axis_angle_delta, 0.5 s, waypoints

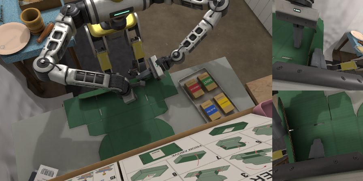R 451 -70 817, 2 37 -93, 100 -4 1, 0. L 377 -18 854, -4 -90 -43, -100 5 1, 0. Base. Camera 859 -235 1821, -39 17 -90, 37 93 1

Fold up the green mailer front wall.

right position: 0.0 0.2 -0.4; rotation: -0.14 0.98 0.15 0.6; gripper: 0.0
left position: -3.1 0.7 1.0; rotation: -0.53 -0.08 -0.84 1.5
base: 0.0 0.0 0.0
